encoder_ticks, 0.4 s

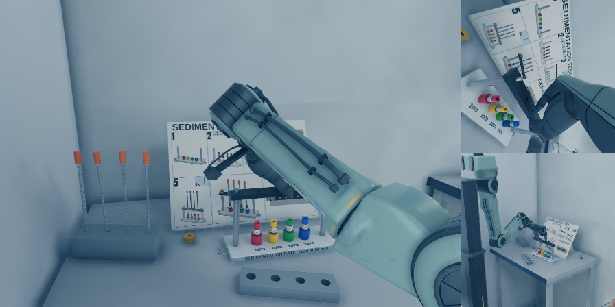R joints -14 5 107 -48 -85 7, 568 -63 148, -12 -63 -77, 97 -24 5, 12, tips 19 33 149, 21 74 150, 8 54 76, -13 47 70. Torso joints 789. Base. Camera 57 292 394, 88 -39 -27, -40 -92 2
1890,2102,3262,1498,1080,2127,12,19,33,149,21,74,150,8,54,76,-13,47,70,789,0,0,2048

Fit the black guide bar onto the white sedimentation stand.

1891,2101,3258,1498,1084,2131,0,20,43,146,23,65,147,8,54,76,-13,47,70,789,0,0,2048
